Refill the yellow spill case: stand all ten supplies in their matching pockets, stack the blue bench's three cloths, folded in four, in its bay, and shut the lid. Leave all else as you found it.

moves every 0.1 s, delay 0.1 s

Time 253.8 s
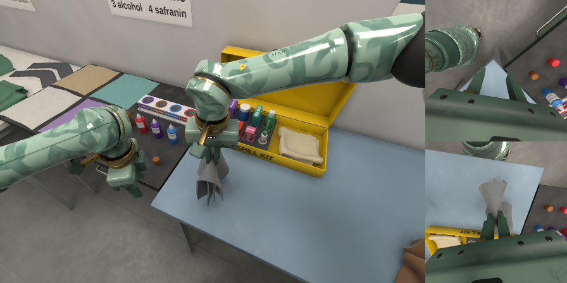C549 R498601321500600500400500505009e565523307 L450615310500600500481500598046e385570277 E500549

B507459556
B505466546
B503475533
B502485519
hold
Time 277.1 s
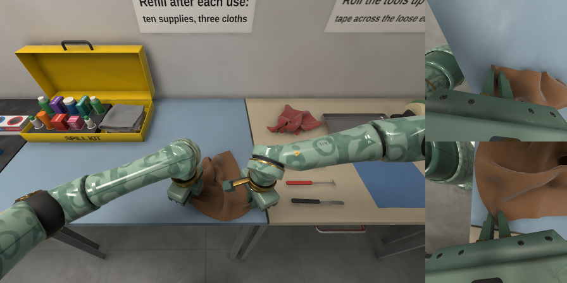C549 R529640309500600500456500590010e593553300 L481640312500600501541499591010e415591282 E500549

hold
R501502500500500500497 L499503499499500501496
R501502500500500500497
R500503500 L500503500500500500500
hold
hold
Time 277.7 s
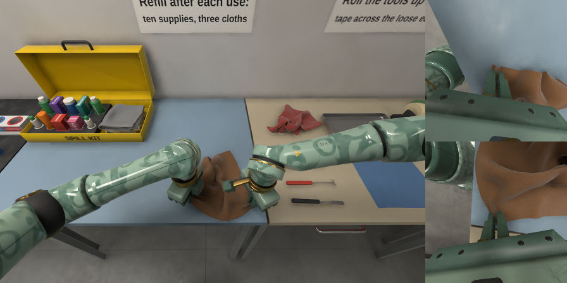C549 R529640309500600501456499590006e594553300 L481640312500600501541499591006e415591282 E500549

L500503500500500500490
hold
hold
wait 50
R500496502500502500500 L498497501499498501500
R499489503500503500500 L497489502499496501500
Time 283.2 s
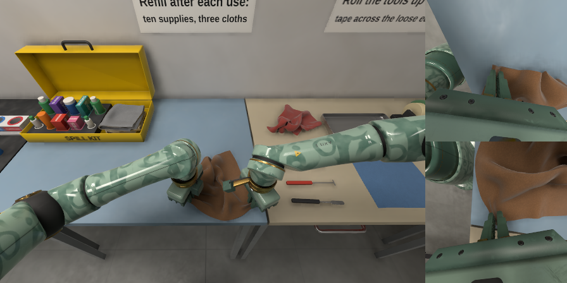C549 R529639309500600501457499590006e594553300 L481640312500600500540500592004e415591282 E500549

R499481505500505500500 L495481503500494500500
R499474506500507500500 L494474503500493500500
R498470506499508500500 L493470503500492500500
R498469506500509500500 L494469503499491500500e493481512
R498469506500509499500 L493469503499491500500
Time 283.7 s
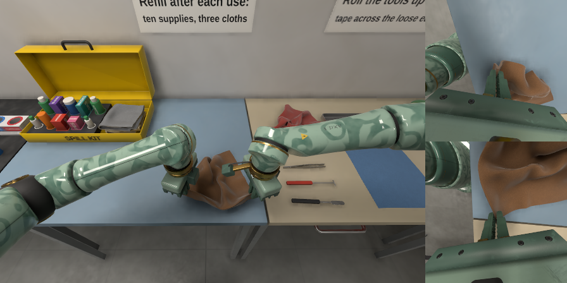C549 R528626312499600500469499595006e595546300 L478626314500600500528499596004e411583287 E500549

R498469505500508500500 L493469502500492500500
R498469503500508500500 L492469501500492500500
R498469503500508500500 L492468500500492500500
R498468502500508500500 L492468499499492500500
R498469501499507499500 L492469498499492500500e492474508
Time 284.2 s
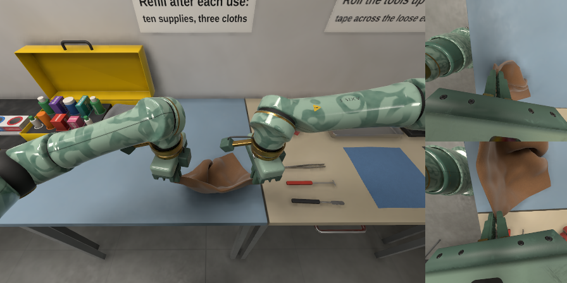C549 R527609315499600501484499599006e596537300 L474610314500600501514499599004e406569293 E500549

R498469500499507499500 L493469498499492501500e492475507
R498469500500506500500 L494469497500493501500
R498468499500505500500 L495469496500495500500
R499468497500504500500 L495468495500496500500
R499469495500503500500 L495469495499496500500
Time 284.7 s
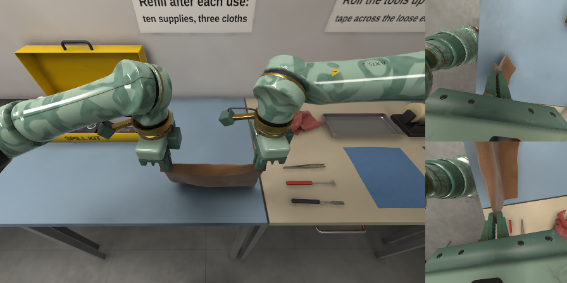C549 R526592314500600500494500600006e596528299 L471593313500600501503499600004e402554296 E500549

R499470495500503500500 L497469494499497500500
R499473495 L498472494500498500500
R499476496500502500500 L498476495500498500500e498481501
R500481496 L498481496499498500500
R500485497 L498486497
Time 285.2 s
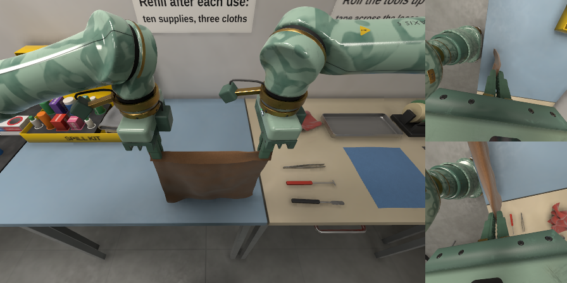C549 R526579312499600501498499600006e597521297 L470579310500600500499500600004e400542297 E500549

R500492498 L499492498500499500500
hold
hold
hold
R500500500500501499500
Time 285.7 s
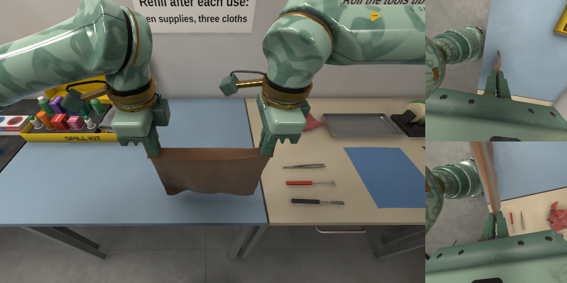C549 R526577312499600500498499600006e597519297 L469577310500600500499500600004e400540297 E500549

hold
R500499499500500500500 L501500500
hold
hold
R500500500
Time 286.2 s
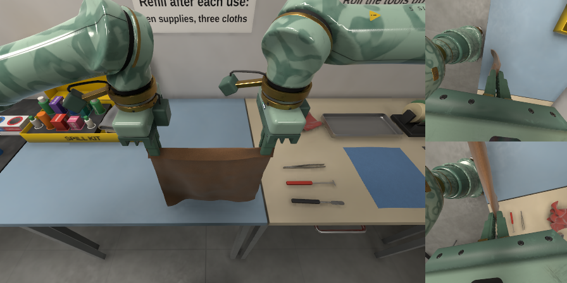C549 R526577312500600500498500600006e596519297 L470578310500600500499500600004e400540297 E500549

hold
hold
hold
L500499499
hold
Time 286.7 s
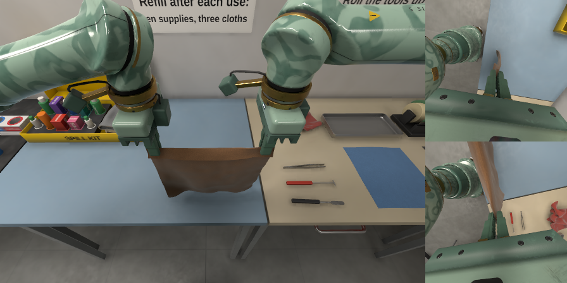C549 R526577312500600500498500600006e596519297 L470578310500600500499500600004e400540297 E500549

hold
hold
hold
hold
hold
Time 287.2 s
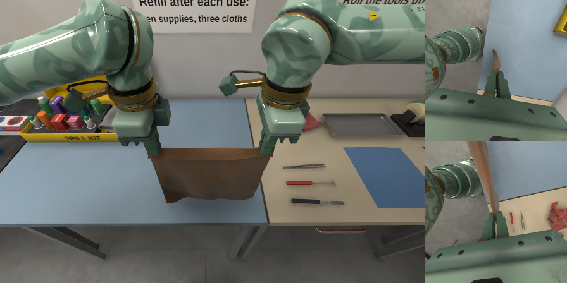C549 R526577312500600500498500600006e596519297 L470577310500600500499500600004e400540297 E500549

hold
hold
hold
hold
hold
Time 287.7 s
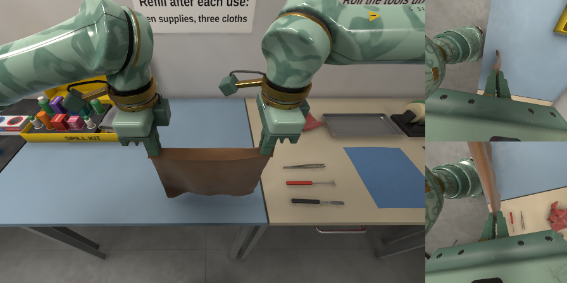C549 R526577312500600500498500600006e596519297 L470577310500600500499500600004e400540297 E500549

hold
hold
hold
hold
hold
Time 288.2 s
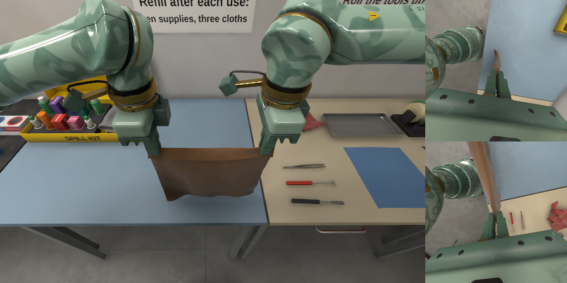C549 R526577312500600500498500600006e596519297 L470577310500600500499500600004e400540297 E500549

hold
hold
hold
hold
hold
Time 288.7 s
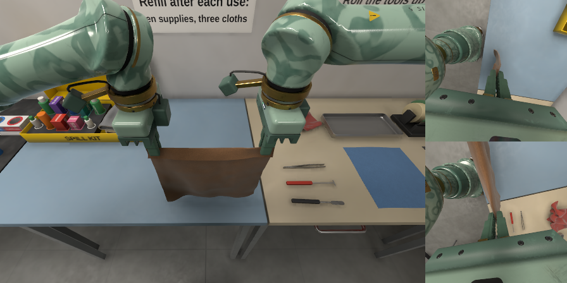C549 R526577312500600500498500600006e596519297 L470577310500600500499500600004e400540297 E500549

hold
R500506501 L500506501
R499512503 L499512503
R499516507 L499516507
R499515511 L499515511
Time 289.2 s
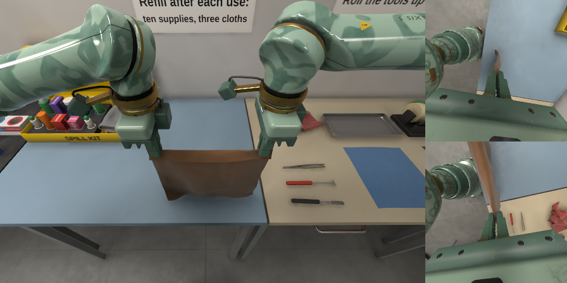C549 R525581313500600500498500600006e596522298 L469582312500600500499500600004e400544297 E500549

R499513514 L499514514
R499511516 L499511516
R499510517 L499510518e506513501
R499510519 L499510519e506514501
R499511519 L499510519e506513501
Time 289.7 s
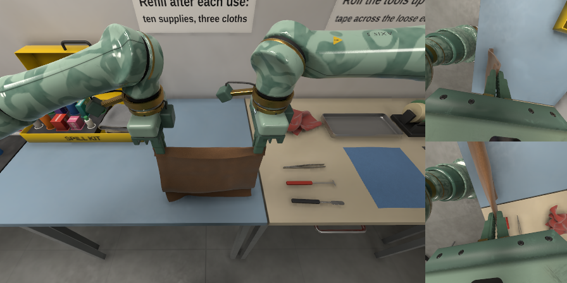C549 R525588322500600500498500600006e593525300 L469588321500600500499500600004e402551297 E500549

R499511518 L500511518
R499512517 L499512518
R499513517 L499513517
R499514517 L499513517
R499514516 L500513517
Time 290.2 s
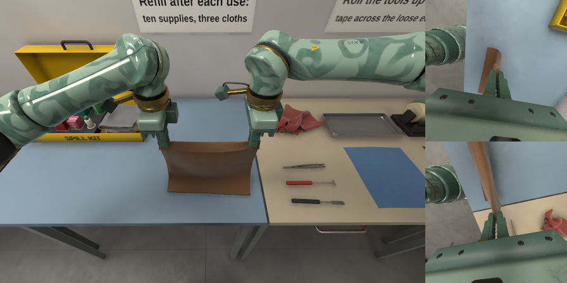C549 R524595332500600500498500600006e589529302 L468595330500600500499500600004e406557297 E500549

R499513517 L500514517
R499513516 L500514516
R500514516 L499514516
R500515516 L500514516
R500515516 L500514516e512515499
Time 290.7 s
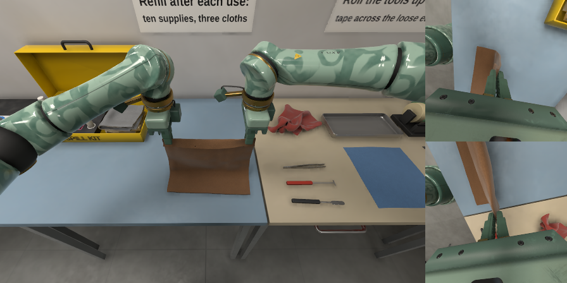C549 R524602341500600500498500600006e585534305 L468603339500600500499500600004e411563298 E500549

R500514516 L500514515
R499514515 L500514515
R499514515 L500514516
R500515516 L500514516
R500515515 L501514515
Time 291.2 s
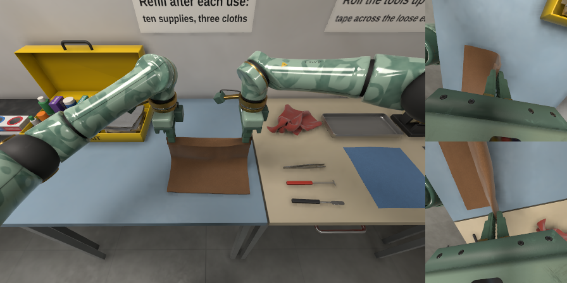C549 R524611349501600500498500600006e579539306 L468611347500600499499501600004e417569298 E500549

R500512513 L501512514
R500509510 L500509511
R500505506 L500505506
hold
hold
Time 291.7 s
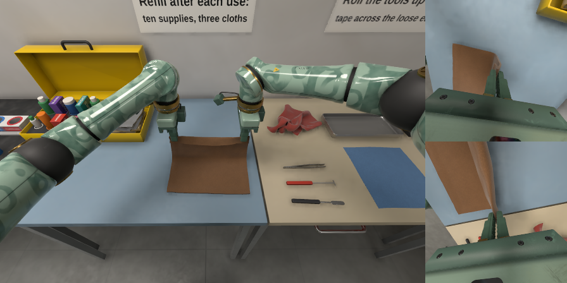C549 R524615354501600500498500600006e576542307 L468616352500600500499500600004e421571298 E500549

hold
R500499499500500501500
hold
hold
hold
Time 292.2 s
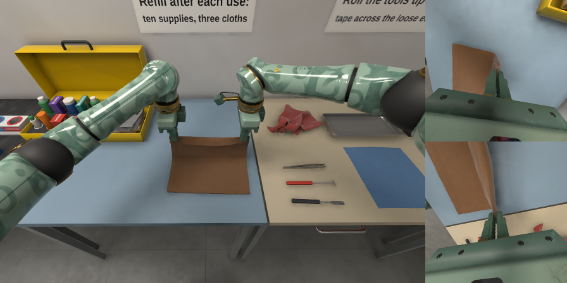C549 R524615354500600500498500600006e576542307 L468615352500600500499500600004e421571298 E500549

hold
R500501495 L500501494
R500503489 L500503489
R500505482 L500506483
R500507479 L500507480
R500508478 L499508479
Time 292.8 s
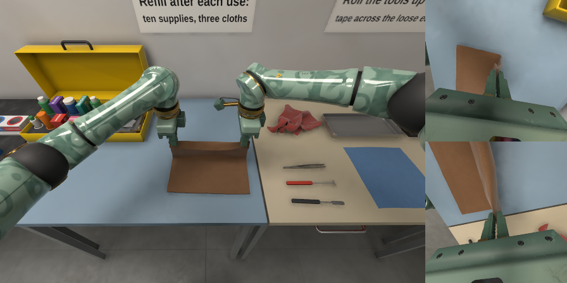C549 R524617347500600500498499600006e580543306 L468618346500600500499500600004e417573295 E500549

R500509478 L500509480
R500511479 L500512481
R500513481 L500514482
R500516483 L499515484
R500517484 L499517485e497514489
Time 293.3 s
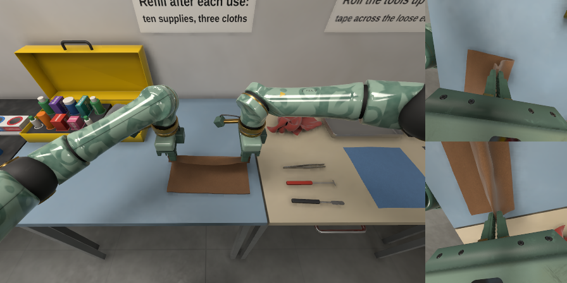C549 R524624337500600501498499600006e584546304 L468624337500600500499500600004e412578291 E500549

R500518485 L500518486
R500518486 L500518487
R500518486 L500518488
R499517488 L500517489
R499514490 L500515491
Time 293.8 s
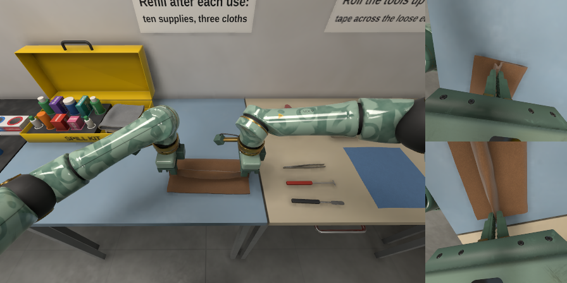C549 R524634330500600500498500600006e586552303 L468634330500600500498500600004e411585285 E500549

R500510493 L499511493
R500505496 L500505496
hold
hold
hold
R500500500500500499524 L500500500500500500526
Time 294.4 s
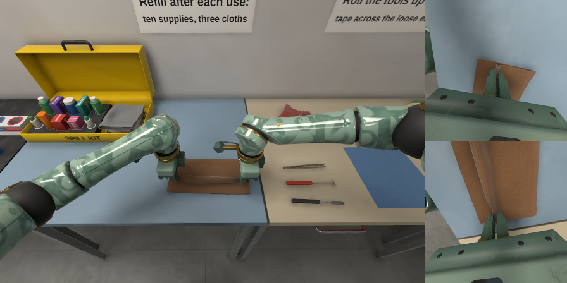C549 R523636328499600500498500600006e586553303 L467637328500600500498500600004e411586284 E500549

hold
hold
hold
R500499499500500501528 L500499498500500500528
R500499498
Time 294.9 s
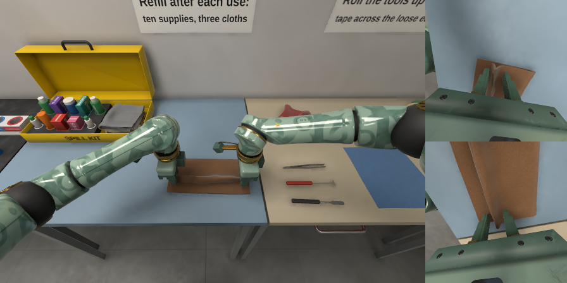C549 R523636328500600500498500600044e585553303 L467637328500600500498500600044e410586284 E500549

R501497497500500500504 L500497497500500500504
R500495496 L500495496
R500491495 L500491495
R500487495 L499487495
R500483497 L500483497
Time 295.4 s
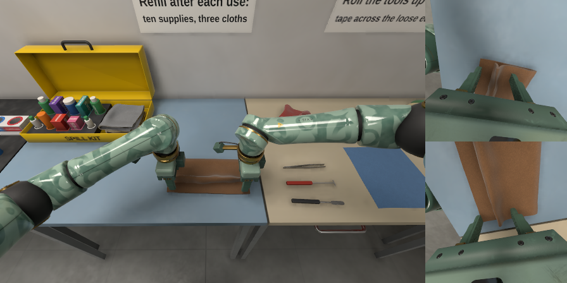C549 R524634327500600500498500600062e587551303 L468634326500600500499500600062e409585284 E500549

R500482499 L500481498
R500485500500500500497 L500485499500500500497
R500492499500500500497
hold
hold
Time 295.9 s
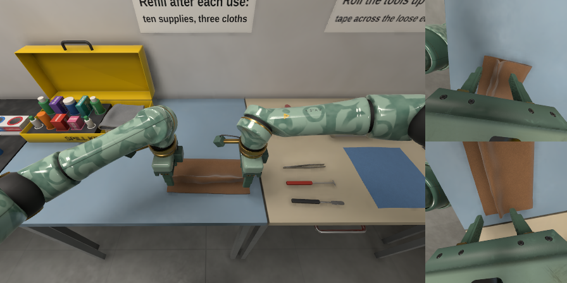C549 R524627326500600500498500600059e588548303 L467628326500600500499500600059e407582286 E500549

hold
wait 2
R499504501500500500494 L500503501500500500494
R499508502500500500485 L501507502500500500485
R499512502 L501511503
R499513502500500500495 L501513502500500500495e506510495
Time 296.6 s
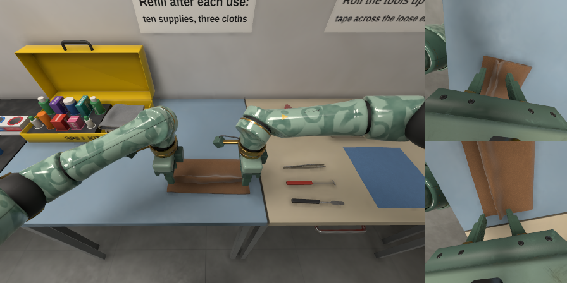C549 R523630327500600500498500600044e587550303 L468630327500600500499500600044e409583286 E500549

R499514502 L501514502
R498513501500500500497 L500513502500500500497
R499511501 L500511501
R500509501 L500509500
hold
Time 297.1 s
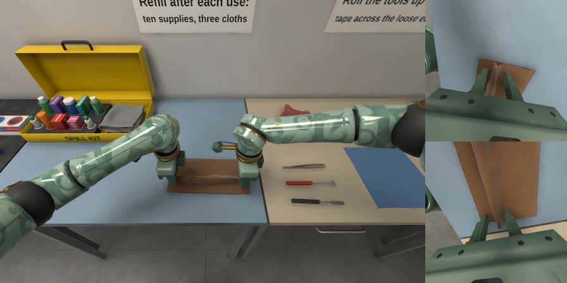C549 R523636328500600500498500600036e585554303 L468637328500600500498500600036e411587283 E500549

R500502499
hold
L500500500
R500499500500500500464 L500500500500500500464
hold
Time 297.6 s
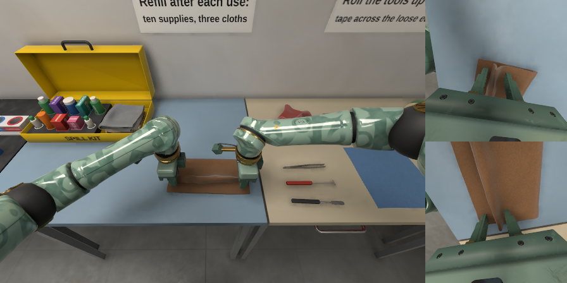C549 R523637328500600500498500600025e585554303 L468638328500600500498500600034e411587283 E500549

hold
hold
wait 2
R500501501 L500501501
R500503502 L500503502
R500504502 L500504503
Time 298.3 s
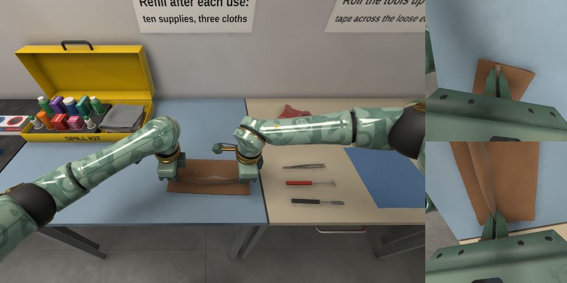C549 R523638328500600500498500600005e584554303 L468638328500600500498500600005e411587283 E500549

R500504502 L500503503
R500504502 L500503502
R500504502 L500504501
hold
hold
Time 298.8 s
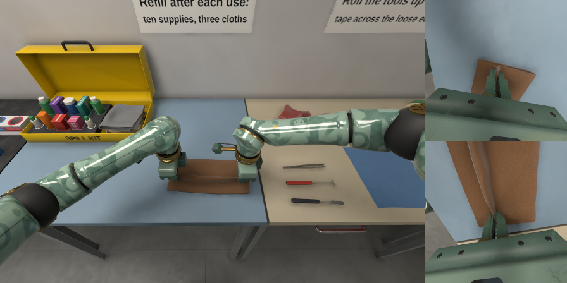C549 R523639329500600500498500600005e584555304 L468639330500600500498500600005e412588284 E500549

R500503499500500500510 L499503499500500500510
R501503497500500500516 L499502497500500500516
R501503495 L500501495
R500501494500501500507 L500500494500500500507
R500501494 L500500495
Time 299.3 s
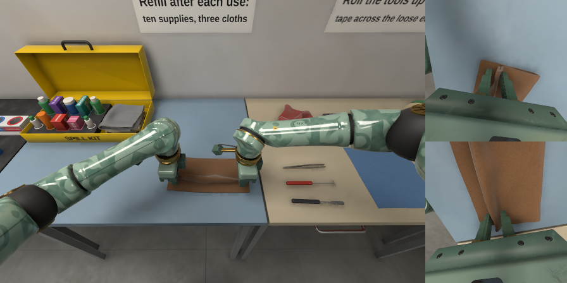C549 R523639328500600500499500600028e584555303 L468639328500600500498500600028e411588283 E500549

R500502495500500500507 L500501496500500500507
R501502495 L500501495
R501501495500500500507 L500500495500500500507
R501501494 L500500495
R500502494499500500506 L500501495499500500506
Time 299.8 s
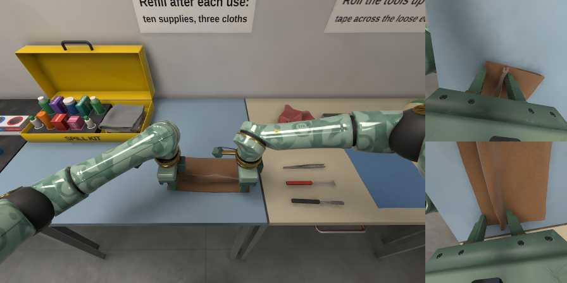C549 R523639326500600501498499600042e585555303 L468639326500600501498499600042e410588282 E500549

R500502495 L500501495
R500501495 L500500496500500500500
hold
hold
hold
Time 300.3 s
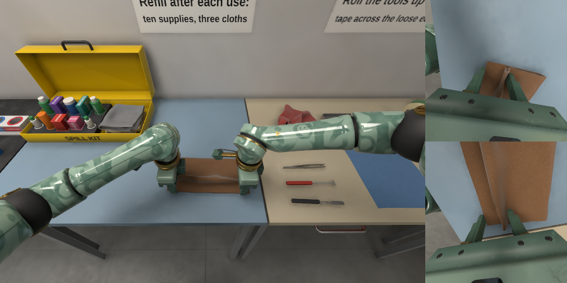C549 R523639324500600501499499600048e586555303 L468640324500600501498499600048e409589281 E500549

R500492499 L500492500
R501483500499500500504 L500482500500500500504
R502476500 L501476501500498500500
R505475499500499500500 L502477502500495500504
R510478498500498500500 L505482502500490500500
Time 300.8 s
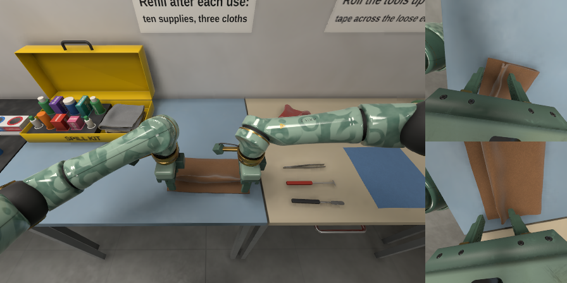C549 R524629324500600501498499600052e588550303 L468630325500600501493499600054e408584285 E500549

R514483497500498500500 L507489502499486500500e506495508
R516486496500498500500 L508493503499483500500e508497507
R517487496500498499500 L509494503500482500500
R517487496499497499500 L508494503501483500500
R517488496499497500497 L508494502500483500504
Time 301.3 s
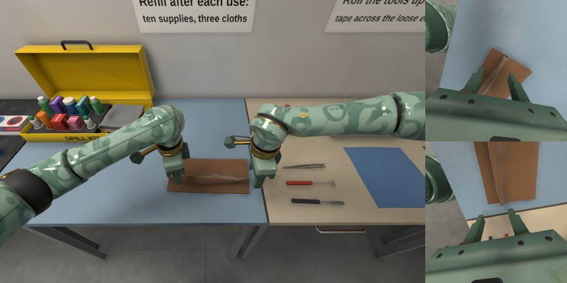C549 R532622323500600500494500600052e596544300 L472627326500600500466499594054e411581288 E500549

R517488496500498500500 L509494502500483500500
R517488496500498500500 L509494503500482500500
R515489495500497500500 L509496503500482500500
R514491496 L510498503500483499500
R512494497500498500500 L511500503500483499500
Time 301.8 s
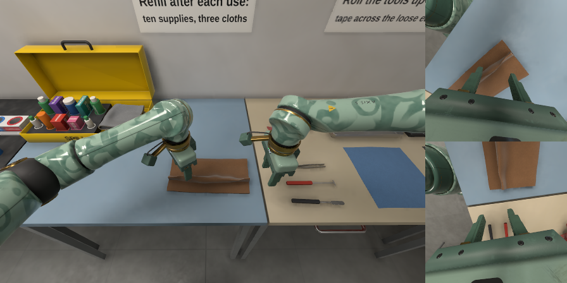C549 R541617321500600501489499599049e604539295 L478625328500600500436500576058e415578292 E500549

R511495497 L512501504500483500500e512501503
R510496497499498500500 L513502504500483500500
R511496497 L513503504501483500500
R510497497500498500500 L513502504501483500500
R510497497500498500497 L513502504500482500500
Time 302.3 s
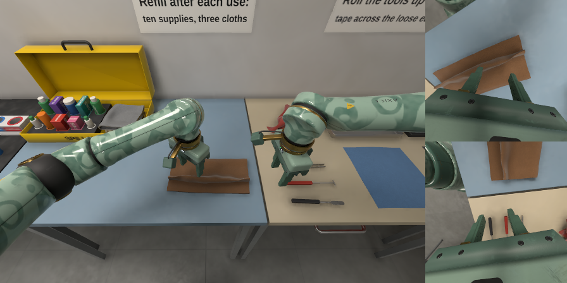C549 R546615319499600500485500599049e609538291 L485626330499600500415500552058e422578294 E500549

R510496497 L512502504500482499500
R511496497500499499500 L512502504501483499500
R511496497500498499500 L512502504501483500500
R510496497500498500500 L513502504500483500503
R510496497500498500500 L512503504500484500500
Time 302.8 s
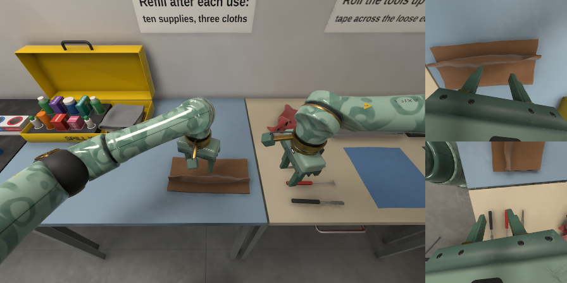C549 R552613318500600500483500599046e614536287 L490627333499600500403499525061e428577296 E500549

R508497497 L511504503500485499500
R506497498500499500500 L509507502501487499500
R504498499 L508511502501490500500
R503499499 L506515501500492500500
L505516501500494500500
